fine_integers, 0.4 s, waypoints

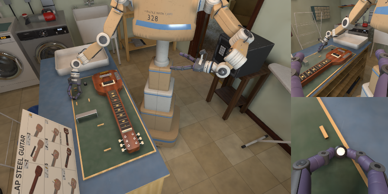R 467 -556 26, 64 6 -77, 9 -100 0, 15, tips 0 -14 145, 0 17 145. L 381 128 372, -25 -97 -7, -97 25 0, 126, tips 0 75 146, 0 -74 147. Base. Camera 1181 129 888, -68 -15 -71, -22 98 -1
46715,-55636,2630,-29193,-1250,-10606,1522,0,-1432,14501,0,1749,14546,38097,12798,37211,10653,-13733,9883,12610,0,7456,14601,0,-7408,14653,0,0,0

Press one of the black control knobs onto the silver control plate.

46644,-55495,2709,-29204,-1275,-10501,50,0,1554,12766,0,-2631,11661,38103,12733,37214,10646,-13739,9900,12610,0,7458,14600,0,-7410,14652,-34,-11,-6
